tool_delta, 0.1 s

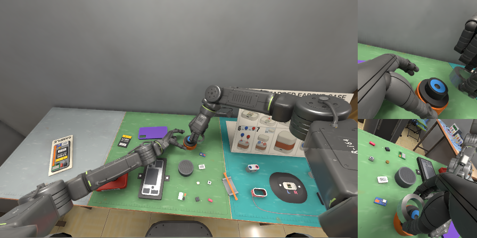R 87 546 345, 0 100 0, -69 0 -72, 46, tips 11 8 105, 19 66 105, 5 67 105, -8 36 47, -18 35 43. L 20 593 360, 86 50 9, 10 0 -99, 77, tips 13 5 105, 20 -84 105, 5 -85 106, -8 -34 55, -18 -33 50. Base. Camera 1438, 0 77 64, 100 0 0

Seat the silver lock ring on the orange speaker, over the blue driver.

R469508508500499502485t501517498i499491499m500492498r500500500l500500500 L495499524500500500504t500502499i500499500m500499500r500500501l499500500 B500500500
